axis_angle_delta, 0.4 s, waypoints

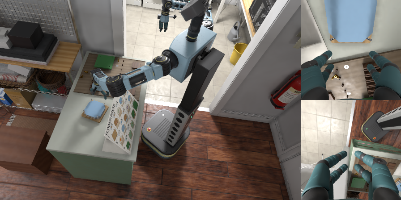R 420 -250 1147, 0 0 -100, -71 70 0, 16, tips 19 -16 131, 19 16 131, -19 16 131, -19 -16 131. L 425 434 921, 0 1 -100, 93 36 1, 85, tips 19 50 131, 19 -51 131, -19 -52 131, -19 50 131. Base. Camera -326 913 2142, 30 -47 -83, -75 -65 9

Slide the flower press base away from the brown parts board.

right position: 0.0 0.0 0.0; gripper: 1.6; thumb: 0.0 -0.1 0.0; index: 0.0 0.0 0.0; middle: 0.0 0.0 0.0; ring: 0.0 0.0 0.0
left position: 0.2 -0.8 -3.2; rotation: -0.90 -0.26 -0.34 0.3; gripper: 7.6; thumb: 0.0 -0.4 0.0; index: 0.0 0.3 0.0; middle: 0.0 0.3 0.0; ring: 0.0 -0.2 0.0
base: 0.0 0.0 0.0
